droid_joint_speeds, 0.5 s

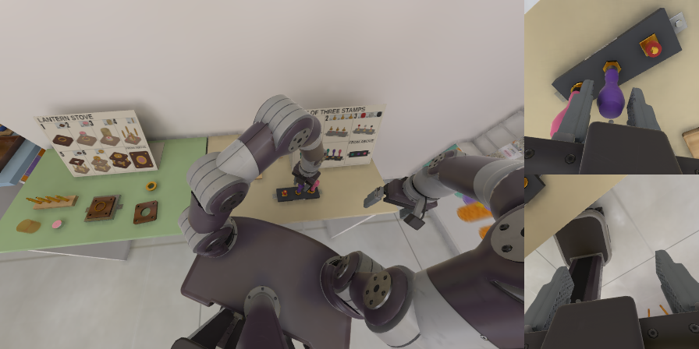R joints 19 -14 23 123 0 47 -20, 296 -272 276, 1 0 -100, 0 -100 0, 94. L joints -33 27 31 93 1 29 -167, 386 -26 103, 0 -1 -100, 33 94 -1, 40. Torso joints 786. Base. Camera 5 21 785, 47 17 -87, 33 -94 0

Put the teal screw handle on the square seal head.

[0.00, 0.00, 0.00, 0.00, 0.00, 0.00, 0.00, 0.00, 0.10, -0.29, -0.11, 0.14, -0.01, 0.25, 0.46, 0.57, 0.000, 0.000, 0.000, 0.000]
